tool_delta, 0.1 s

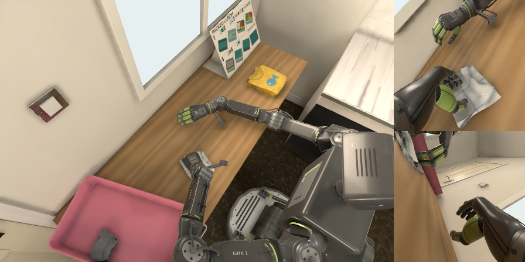R -81 931 583, -87 49 -7, -34 -69 -63, 41, tips 15 19 125, 21 75 125, 4 75 125, -13 75 122, -28 77 109. L -11 964 357, 0 100 2, 38 2 -93, 40, tips 15 -21 124, 21 -76 126, 4 -76 125, -13 -76 122, -28 -77 109. Base. Camera 980, -1 87 49, 100 1 0

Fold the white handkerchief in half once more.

R500500500t500500500i500500500l500500500 L504508503500501507502t500503501i501501500m500501500r500500500l500500500 B500500500
